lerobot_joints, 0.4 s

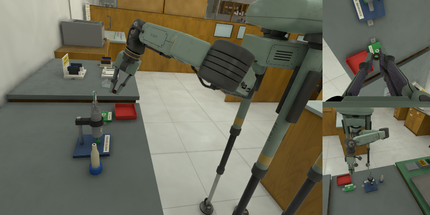R joints -63 109 77 120 87 80 -147, 717 -6 172, 39 0 -92, 92 -6 39, 15. Torso joints 574. Base. Camera 556 690 467, -4 -89 -46, -99 -1 11
{"j1.pos": -63.1, "j2.pos": 108.8, "j3.pos": 77.0, "j4.pos": 119.7, "j5.pos": 86.9, "j6.pos": 79.9, "j7.pos": -147.3, "grip.pos": 12, "t1.pos": 573.6, "forward.pos": 0.0, "left.pos": 0.0, "turn_left.pos": 0.0}

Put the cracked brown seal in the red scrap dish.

{"j1.pos": -53.6, "j2.pos": 105.6, "j3.pos": 84.9, "j4.pos": 123.1, "j5.pos": 91.7, "j6.pos": 75.8, "j7.pos": -150.1, "grip.pos": 0, "t1.pos": 573.6, "forward.pos": -0.2, "left.pos": 0.0, "turn_left.pos": 0.0}
